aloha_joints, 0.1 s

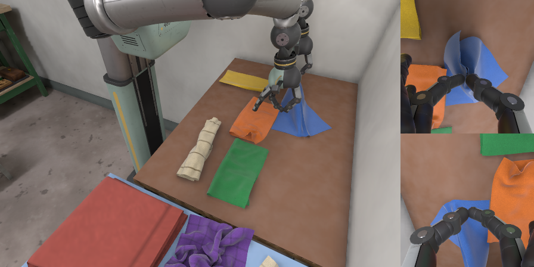R joints 106 10 -110 101 -71 0 0, 526 -5 945, 21 0 -98, -98 -1 -21, 0, tips 0 -7 144, 23 90 139, 0 8 146, -23 90 138. L joints 110 46 -115 116 -70 -4 -21, 524 231 945, 21 1 -98, 98 1 21, 0, tips 0 7 145, 23 -78 145, 0 -11 146, -23 -79 145. Torso joints 732. Base. Camera 565 -669 1429, -33 63 -70, 89 45 -2
[1.912, 0.801, -2.011, 2.028, -1.225, -0.078, -0.366, 0.00, 0.000, 0.007, 0.145, 0.023, -0.078, 0.145, 0.000, -0.011, 0.146, -0.023, -0.079, 0.145, 1.856, 0.182, -1.915, 1.769, -1.236, 0.003, -0.001, 0.00, 0.000, -0.007, 0.144, 0.023, 0.090, 0.139, 0.000, 0.008, 0.146, -0.023, 0.090, 0.138, 0.732, 0.000, 0.000, 0.000]

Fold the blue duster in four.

[1.912, 0.800, -2.011, 2.027, -1.226, -0.077, -0.366, 0.00, 0.000, -0.006, 0.138, 0.023, -0.078, 0.145, 0.000, 0.009, 0.137, -0.023, -0.080, 0.145, 1.855, 0.181, -1.915, 1.767, -1.236, 0.004, -0.003, 0.00, 0.000, -0.005, 0.143, 0.023, 0.090, 0.138, 0.000, 0.005, 0.145, -0.023, 0.090, 0.138, 0.732, 0.000, 0.000, 0.000]
